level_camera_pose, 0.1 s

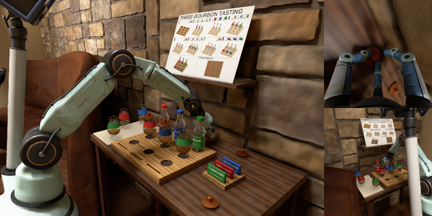R 234 451 1030, 44 80 40, 88 -30 -38, 32, tips 0 -24 146, 21 12 147, -20 12 146. Base. Camera 486, 0 29 96, 100 1 0
R558613507544580540588470462032t500500500i500500500m500500500 B500500500

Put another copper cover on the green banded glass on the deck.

R559613508544580540588470462031i501499500
